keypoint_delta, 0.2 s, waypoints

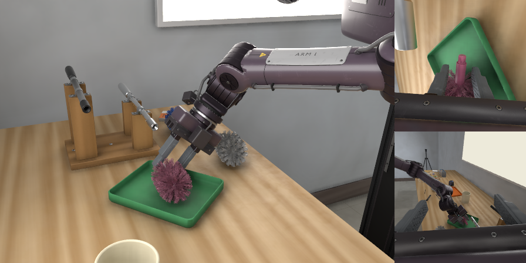R 15 15 1041, -1 7 -100, -98 -19 0, 110. L -58 387 669, -59 77 -25, 70 64 30, 37. Camera 431, 1 41 91, 100 -2 0

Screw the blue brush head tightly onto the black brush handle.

R500500500500500499500500499 L512474505501500501501500500
